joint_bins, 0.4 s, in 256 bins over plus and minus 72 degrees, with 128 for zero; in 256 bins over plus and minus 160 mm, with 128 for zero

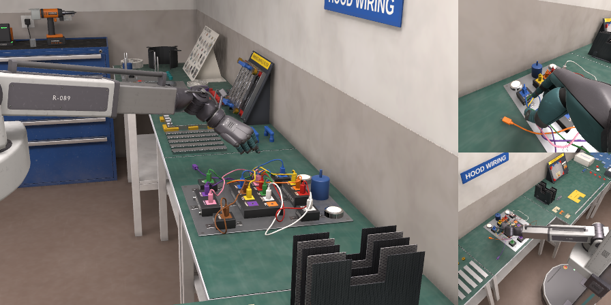R joints -34 79 176 -47 -53 121, 752 348 115, 47 34 -81, 60 -80 1, 12, tips 15 26 122, 15 69 123, 6 36 87, -9 31 78, -18 32 70. Torso joints 698. Base. Camera 429 -1294 678, 14 93 -33, 99 -15 0

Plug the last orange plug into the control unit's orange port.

121 121 155 117 128 151 33 128 128 128 128 128 128 128 128 128 128 128 128 128 128 128 128 128 128 128
